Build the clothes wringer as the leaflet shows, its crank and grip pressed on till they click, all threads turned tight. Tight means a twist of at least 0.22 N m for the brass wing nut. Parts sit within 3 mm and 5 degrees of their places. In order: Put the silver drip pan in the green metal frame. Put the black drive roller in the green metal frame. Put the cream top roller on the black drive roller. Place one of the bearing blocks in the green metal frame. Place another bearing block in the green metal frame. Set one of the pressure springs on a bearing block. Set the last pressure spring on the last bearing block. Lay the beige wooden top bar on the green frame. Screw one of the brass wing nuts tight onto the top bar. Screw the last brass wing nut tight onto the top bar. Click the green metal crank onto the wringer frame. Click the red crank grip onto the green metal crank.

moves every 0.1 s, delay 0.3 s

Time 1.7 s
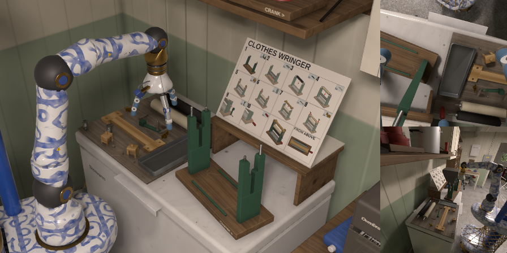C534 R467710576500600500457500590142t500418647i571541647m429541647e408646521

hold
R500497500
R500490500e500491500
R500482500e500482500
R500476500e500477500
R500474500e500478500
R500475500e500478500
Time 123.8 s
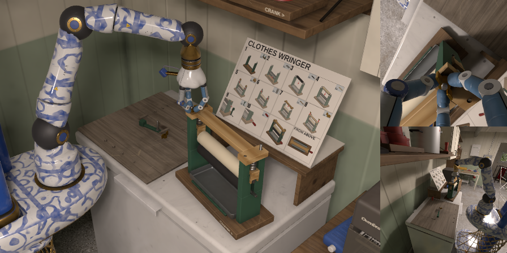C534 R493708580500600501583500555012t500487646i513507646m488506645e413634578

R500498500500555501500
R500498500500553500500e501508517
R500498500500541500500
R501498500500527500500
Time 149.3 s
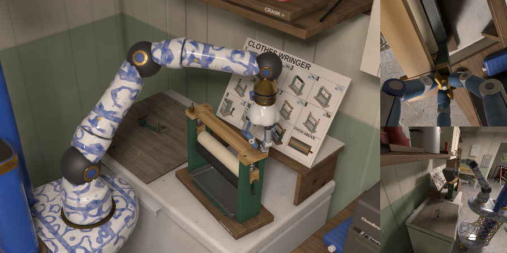C534 R543708528499600501588501452012t500486645i513508645m489507644e463647544

R500498500500541500500
R501498501500528500500
R501498500500520500500
R501498500500519500500
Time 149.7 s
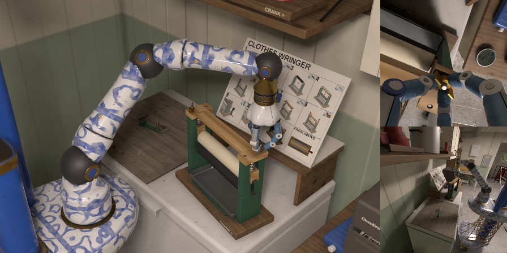C534 R542708528499600501534501406012t500486645i513507645m490507644e465651549

R501498500500519500500
R501498500500519499500
R501498500500519499500
R502498500500519500500
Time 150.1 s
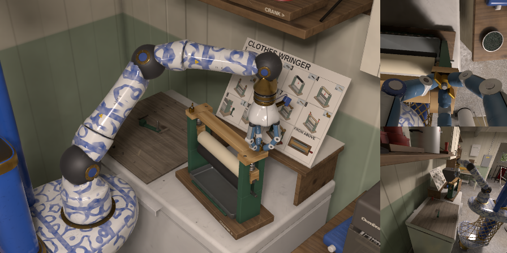C534 R542708529499600501505502400012t500486645i514507645m491507644e465652550

R502498500500519500500e504507504
R502498499500519500500
R503498499500514500500
R503499498500509499500
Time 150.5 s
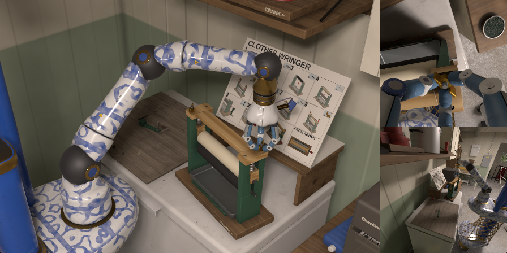C534 R542708529499600502478501402012t500486645i516506645m492508643e466654552

R503499498500507499500
R503498498500507500500
R503498498500507500500
R503499498500507499500
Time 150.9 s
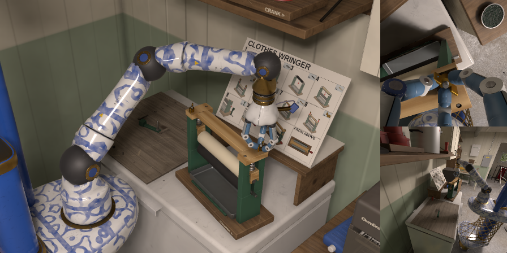C534 R542708529500600502463501407011t500486645i517506646m492506643e466655553

R503499498500507499500
R504498498500507500500
R504498497500507500500
R503499497500507500500
